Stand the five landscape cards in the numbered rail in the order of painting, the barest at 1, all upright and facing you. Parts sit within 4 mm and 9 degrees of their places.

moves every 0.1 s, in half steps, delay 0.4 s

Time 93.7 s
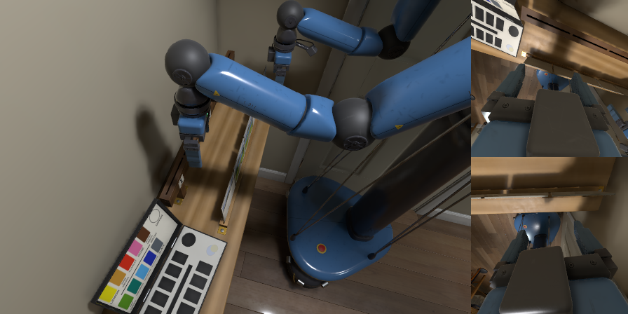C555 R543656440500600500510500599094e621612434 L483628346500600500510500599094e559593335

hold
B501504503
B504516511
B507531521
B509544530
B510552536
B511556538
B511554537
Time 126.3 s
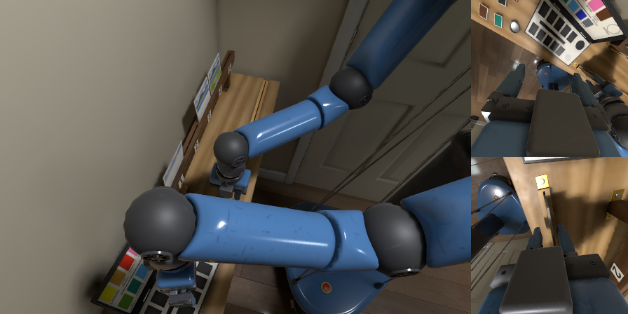C555 R502674336500600500403500525034e572604373 L483628278500600500491500600094e559593281

hold
hold
R500498500500500500466
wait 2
R500500500
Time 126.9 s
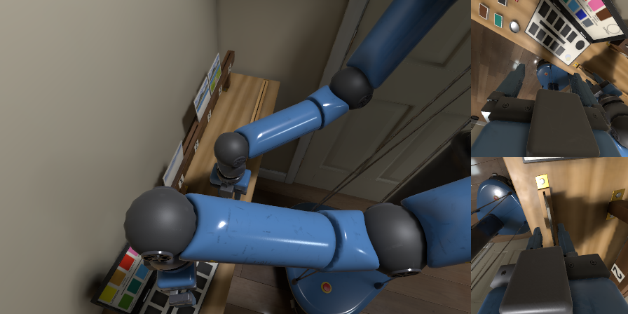C555 R502674336500600500403500525034e572604373 L483628278500600500491500600094e559593281

hold
hold
hold
hold
R500496500
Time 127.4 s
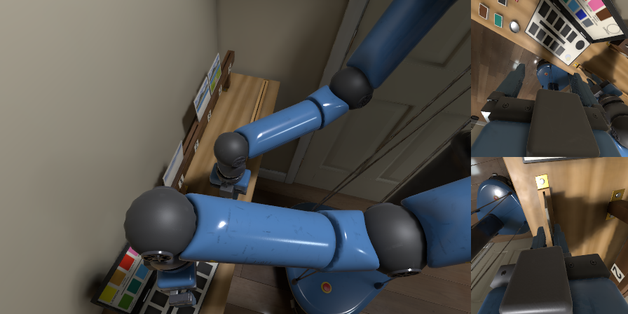C555 R502674336500600500403500525013e572604373 L483628278500600500491500600094e559593281

R500476500
R494452502
R471438509499500498500
R447434519
R443434541502500499500
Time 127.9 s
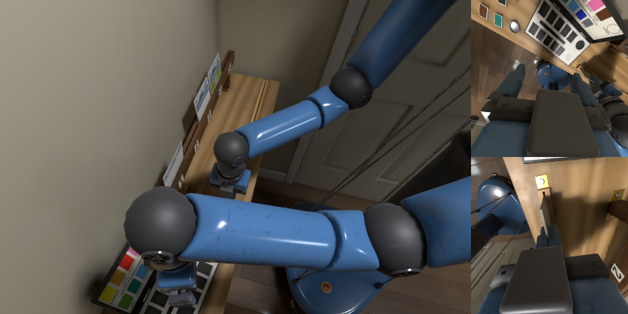C555 R502673336500600500403500525007e572604373 L483628278500600500491500600094e559593281

R450440564504500499500
R461448583504500499500
R471452593504500499500
R477452596507500499500
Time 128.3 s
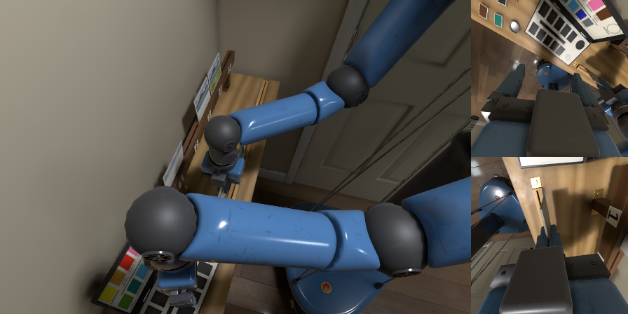C555 R494660339500600500403500525007e566601373 L483628277500600500491500600094e559593281

R474454593507500499500
R463468579504500499500
R450480561504500499500
R446494538
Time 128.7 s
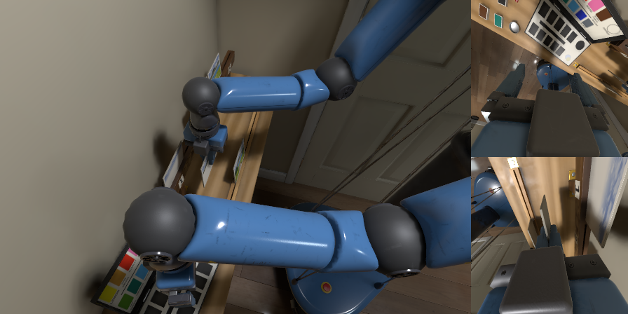C555 R486648358501600503403501525007e562600379 L483628278500600500491500600094e559593281

R450502519
R468502509
R487500503
R497500500
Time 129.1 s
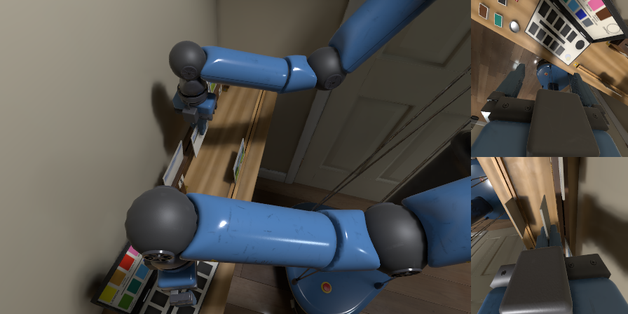C555 R479642373502600506403501525007e556597382 L483628278500600500491500600094e559593281

R500498500
hold
hold
hold
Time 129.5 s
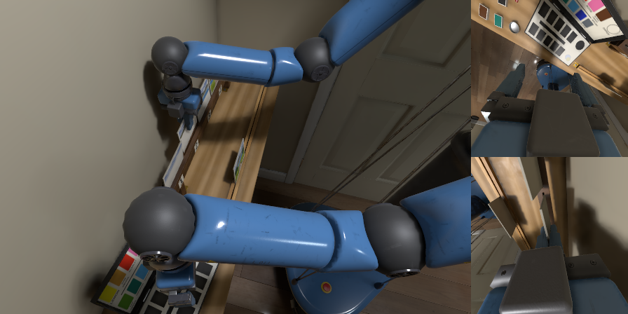C555 R471643376502600506403501525007e549592383 L483628278500600500491500600094e559593281

hold
R507504499
R513510497501502502500
R509510498
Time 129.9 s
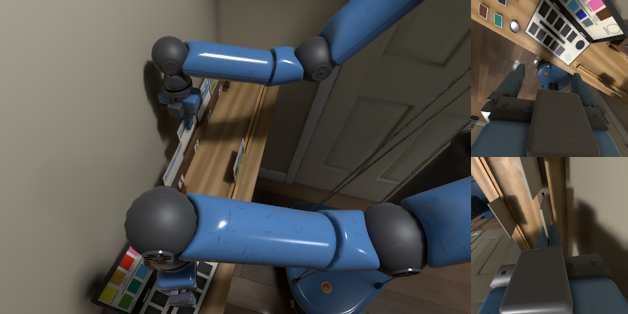C555 R471643376502600506403500525007e549592383 L483628278500600500491500600094e559593281

R500506500500500500500
R493506501
R492506499
R495508497
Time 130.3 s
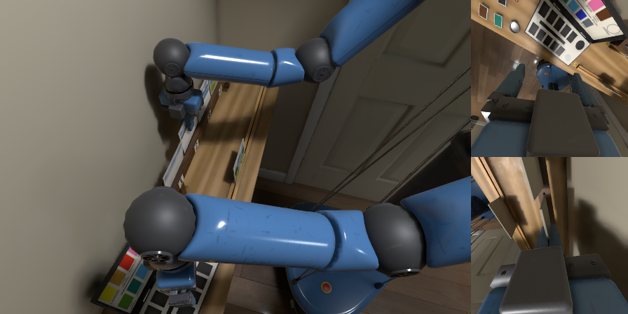C555 R473644376502600507403500526007e551593382 L483628278500600500491500600094e559593281

R498506494
R502506499497500503500
R503510500493500504500
R503512503490500503500
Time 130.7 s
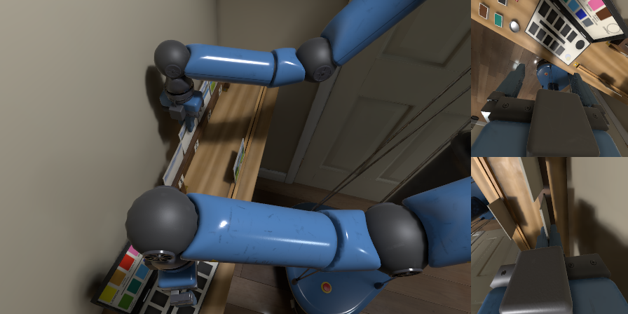C555 R472645375502600507403500526007e550593382 L483628278500600500491500600094e559593281

R501508504490500503500
R500506503
hold
hold
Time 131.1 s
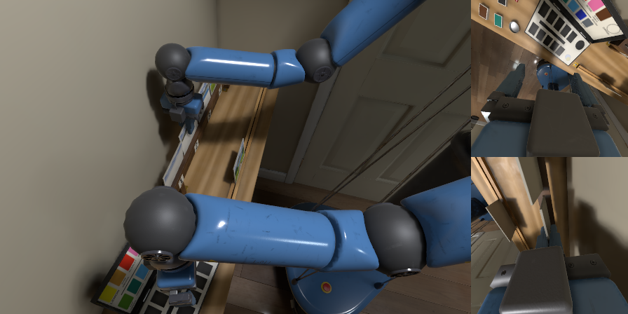C555 R472647375501600504403500526007e551593383 L483628278500600500491500600094e559593281

hold
R501500502499500498527
hold
hold
